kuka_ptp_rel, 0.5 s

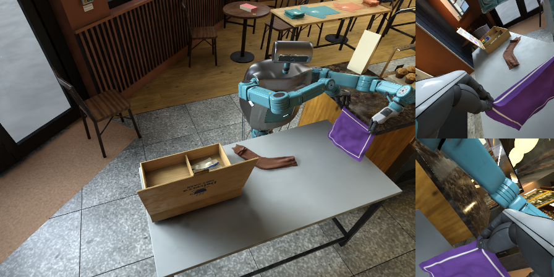R joints 120 -2 -82 95 82 -47 14, 401 227 280, 26 25 -93, -3 97 25, 0, tips 15 40 125, 20 52 126, 2 47 126. L joints 114 35 -75 54 117 -92 -54, 614 228 282, 0 0 -100, -16 99 0, 0, tips 13 -40 125, 23 -47 125, 3 -50 126. Torso joints 198. Base. Camera 1232 -857 1162, -68 22 -70, 32 95 -2

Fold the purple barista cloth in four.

R: PTP_REL {A1 -0.31, A2 4.39, A3 -0.52, A4 5.71, A5 0.93, A6 -2.35, A7 -0.56}
L: PTP_REL {A1 -1.89, A2 -3.22, A3 0.53, A4 0.65, A5 -0.63, A6 1.81, A7 0.18}
